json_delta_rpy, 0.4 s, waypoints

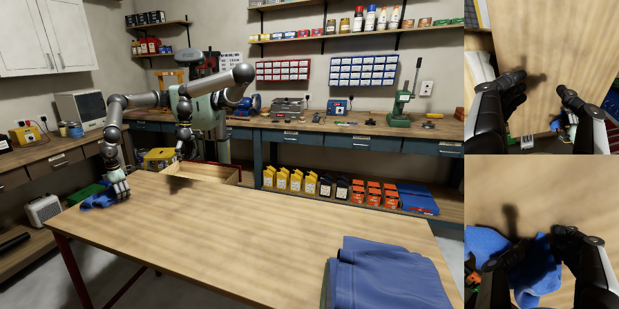R 647 -117 858, 0 0 -100, 34 94 0, 39, tips 0 -28 145, 23 27 146, 0 28 147, -23 27 146. L 466 169 1024, 21 0 -98, 98 -1 21, 50, tips 0 34 145, 23 -33 146, 0 -33 146, -23 -33 146. Base. Camera 1350 852 1463, -84 -40 -37, -41 91 -5

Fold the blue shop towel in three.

{"right": {"position": {"x": -0.4, "y": -0.1, "z": -1.8}, "rotation": {"roll": 0.0, "pitch": 0.1, "yaw": 0.0}, "grip": 0.09, "thumb": {"thumb_x": 0.0, "thumb_y": 16.9, "thumb_z": -5.1}, "index": {"index_x": 0.0, "index_y": -10.3, "index_z": -2.2}, "middle": {"middle_x": 0.0, "middle_y": -10.3, "middle_z": -2.2}, "ring": {"ring_x": 0.0, "ring_y": -10.3, "ring_z": -2.2}}, "left": {"position": {"x": 0.4, "y": 0.0, "z": -0.2}, "grip": 0.40, "thumb": {"thumb_x": 0.0, "thumb_y": 0.4, "thumb_z": 0.1}, "middle": {"middle_x": 0.0, "middle_y": -0.3, "middle_z": 0.0}, "ring": {"ring_x": 0.0, "ring_y": -0.3, "ring_z": 0.0}}, "base": {"forward": -0.2, "left": 0.0, "turn_left": 0.0}}
